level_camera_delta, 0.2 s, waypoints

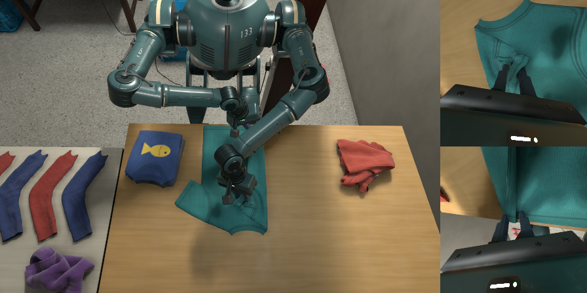R 141 833 481, 50 86 1, -86 50 1, 23. L 87 829 218, 26 93 -25, -85 35 39, 24. Base. Camera 859, 1 90 43, 100 -2 0

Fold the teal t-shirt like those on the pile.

R495500500500500500509 L495500502500500500508
